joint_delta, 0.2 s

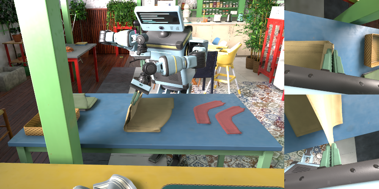R joints 136 25 -87 123 114 -90 73, 331 -61 242, -5 -2 -100, 44 -90 0, 2. L joints 122 22 -98 66 -97 55 -112, 732 116 166, 51 -21 -83, 24 -90 37, 3. Torso joints 405. Base. Camera 1630 730 663, -79 -49 -38, -52 85 -2

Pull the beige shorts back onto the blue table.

R488472487512477527538498 L489529500529498481494497 T501
